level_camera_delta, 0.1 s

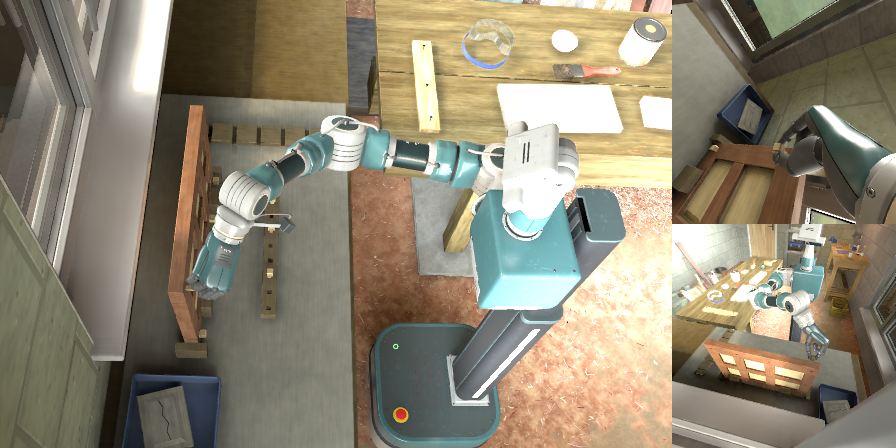R -129 1296 585, -44 90 0, -1 0 -100, 3, tips 16 33 124, 16 57 126, 6 44 67, -9 40 59, -19 36 58. Base. Camera 1615, 8 86 50, 100 -10 0

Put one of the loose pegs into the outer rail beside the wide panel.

R491499500500500499497t503529488i505472486m500500500r500500500l501501500 B500500500
